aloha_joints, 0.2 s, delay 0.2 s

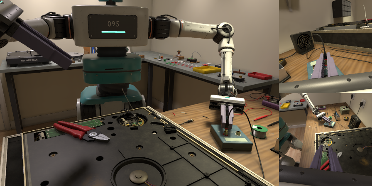R joints 85 31 -49 50 -66 108 -59, 552 -157 319, -18 75 -64, 98 9 -18, 20. L joints 82 82 -137 99 64 44 -173, 486 351 70, 83 -54 -17, -55 -84 0, 10. Torso joints 337. Base. Camera 1041 -98 401, -92 22 -32, 23 97 1
[1.431, 1.426, -2.383, 1.727, 1.120, 0.762, -3.018, 0.08, 1.476, 0.533, -0.860, 0.873, -1.160, 1.877, -1.026, 0.15, 0.337, 0.000, 0.000, 0.000]

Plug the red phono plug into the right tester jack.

[1.211, 1.409, -2.173, 1.687, 1.100, 0.763, -3.011, 0.00, 1.479, 0.527, -0.862, 0.862, -1.162, 1.879, -1.030, 0.15, 0.337, 0.000, 0.000, 0.000]
